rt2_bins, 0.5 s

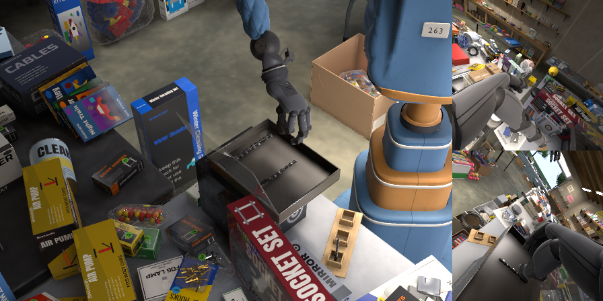R 369 -412 309, 25 -12 -96, 70 70 9, 33, tips 17 22 124, 26 71 125, 6 72 125, -13 40 67. L 581 79 520, -6 -86 -50, -99 -2 16, 96, tips 17 13 122, 29 -106 124, 6 -107 125, -18 -107 121. Camera 1415 -425 1311, -70 -10 -71, -8 100 -6

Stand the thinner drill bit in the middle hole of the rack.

0 140 123 90 149 170 132 168 128 128 128 128 128 128 128 128 128 128 128 128 128 128 128 128 128 128 0 128 128 128 128 128 128 128 128 128 128 128 128
